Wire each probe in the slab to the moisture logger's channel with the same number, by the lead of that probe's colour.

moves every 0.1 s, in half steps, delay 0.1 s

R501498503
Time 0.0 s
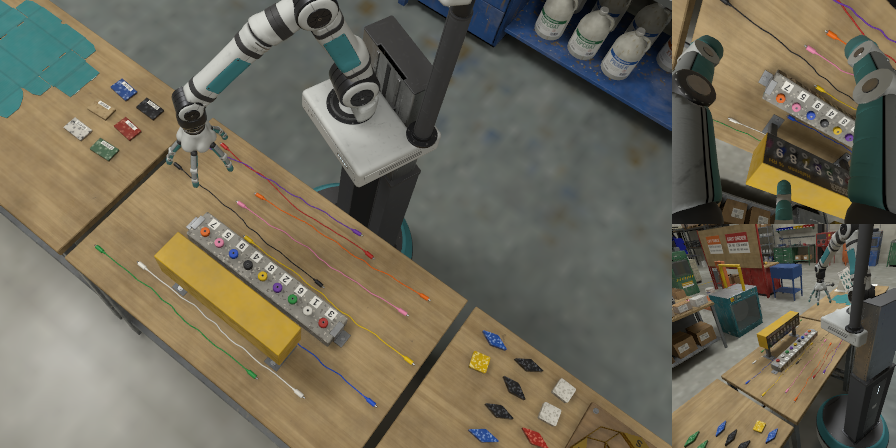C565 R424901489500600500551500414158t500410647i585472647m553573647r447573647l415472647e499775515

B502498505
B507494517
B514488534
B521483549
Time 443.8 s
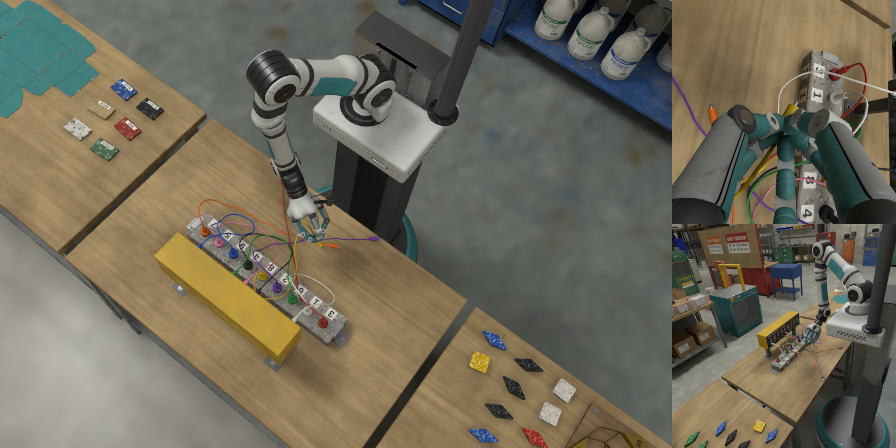C565 R504946448534572440406522473008t500488645i509497644m506509644r494511645l489494645e478800481

R396478499500564500500
R394478498501562503500
R392478499501562503500
R390480498500564500500
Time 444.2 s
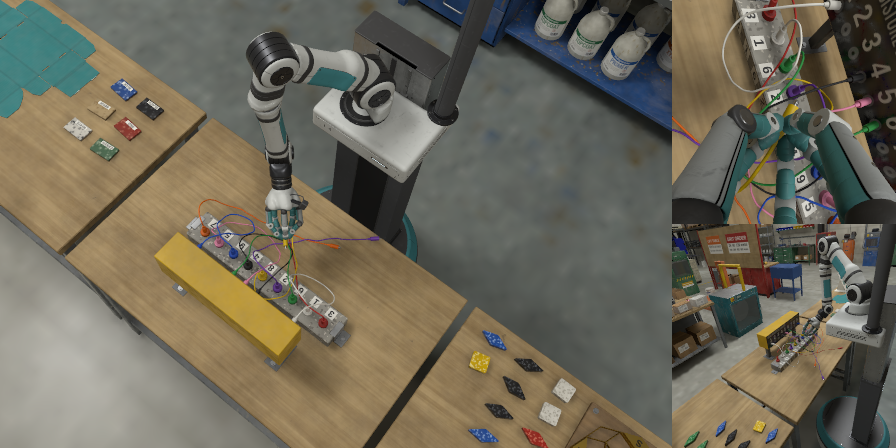C565 R481942447504573431404522518008t500488645i509497644m506509644r494511645l489494645e478795490

R382482496500564500500
R377484493501560503500
R373494491501556503500
R379508489499552502500
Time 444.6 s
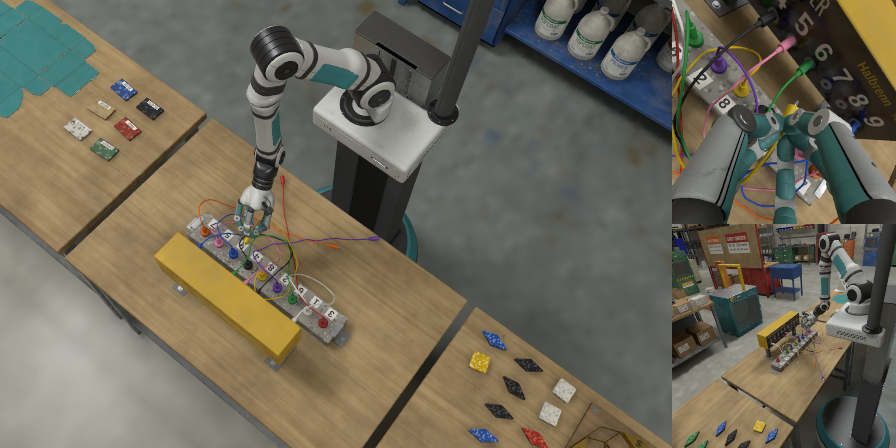C565 R454939447473573437421522558008t500488645i509497644m506509644r494511645l489494645e480792491

R406532487500538500500
R442552484502522501500
R471554486502510501500
R489544491
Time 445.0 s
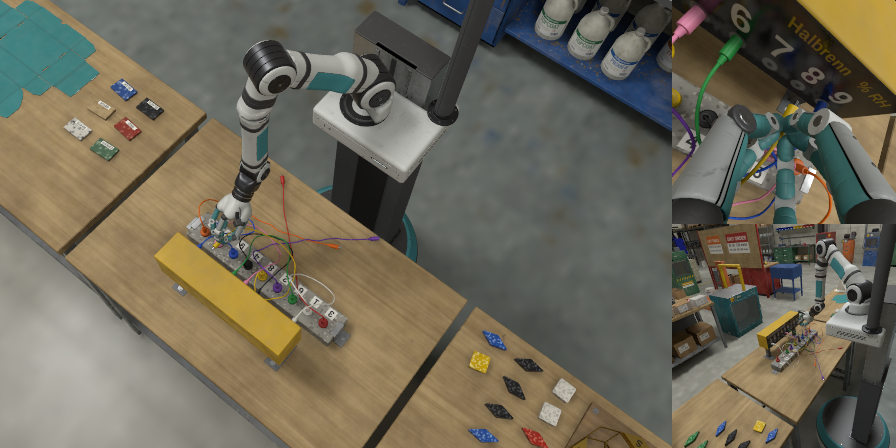C565 R436947444459573445438522575008t500488645i509497644m506509644r494511645l489494645e476799487

R499528495
R499516497
R501508498
hold
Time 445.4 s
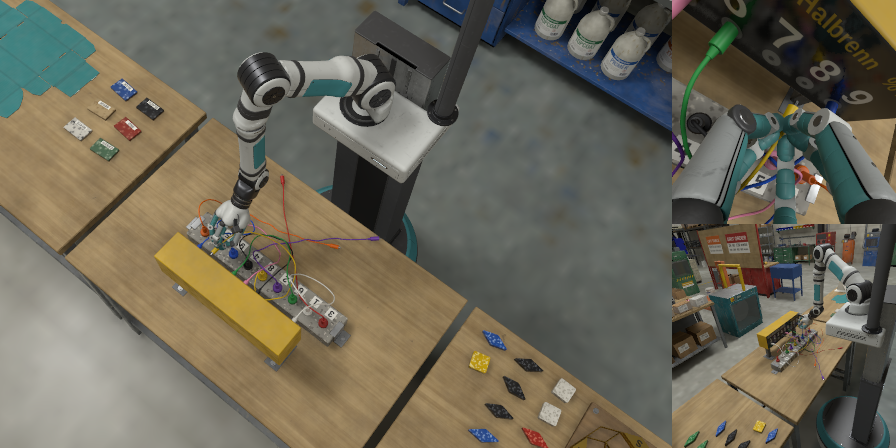C565 R435952443459573445438521575008t500488645i509497644m506509644r494511645l489494645e473805484

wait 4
R503498502
hold
R502498501
hold
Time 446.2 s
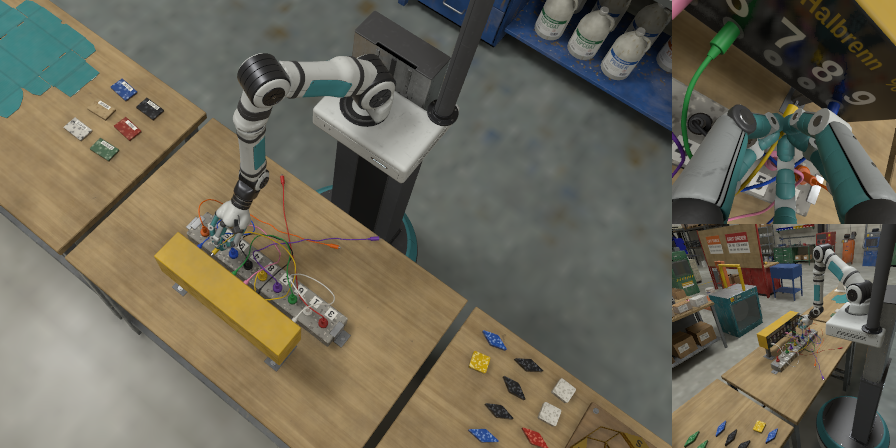C565 R435952442459573445438521575008t500488645i509497644m506509644r494511645l489494645e473806484

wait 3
R496496495
R493494489
R489494487
R489496487
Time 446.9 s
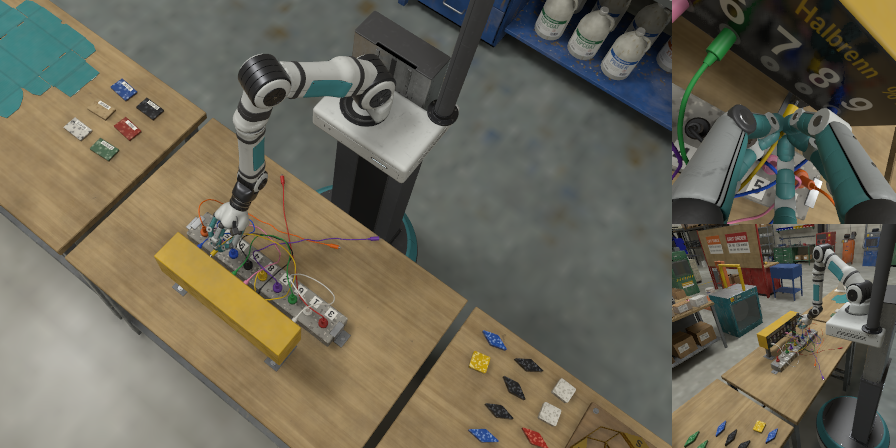C565 R434952441459573445438521575008t500488645i509497644m506509644r494511645l489494645e473806483

R490498489
R493498491
R495498493
R495498493
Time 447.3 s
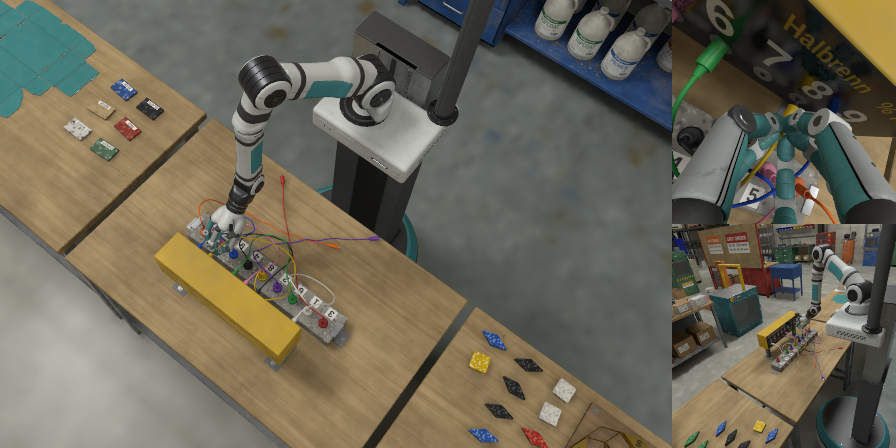C565 R432952438459573445438521575008t500488645i509497644m506509644r494511645l489494645e474806482

R496498495
R496496495
hold
hold
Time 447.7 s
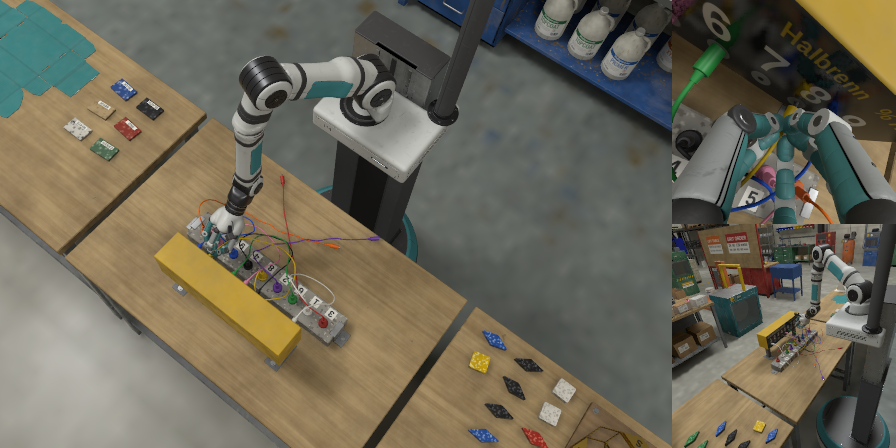C565 R432952437459573446438521575008t500488645i509497644m506509644r494511645l489494645e474806482

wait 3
R493498496
R490498494
R489496491
R490496489
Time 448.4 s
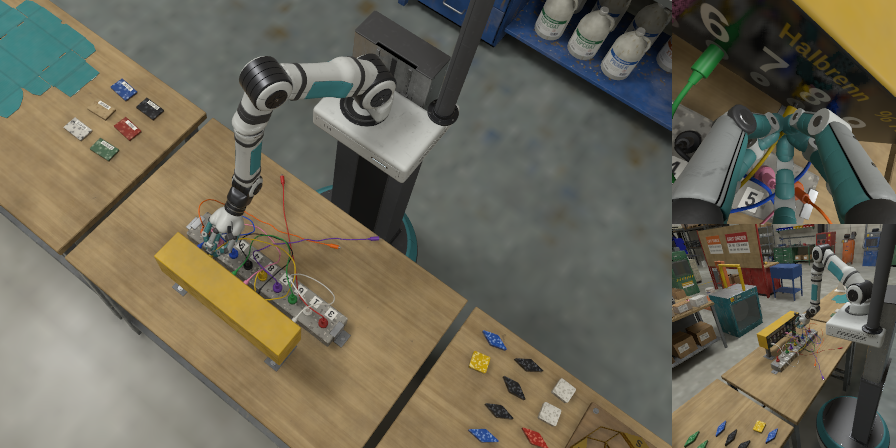C565 R431952437459573446438521575008t500488645i509497644m506509644r493511645l489495645e474806481

R488494488t500504498
R488494488i495502497r504493496
R485494486r505492496
R484494484
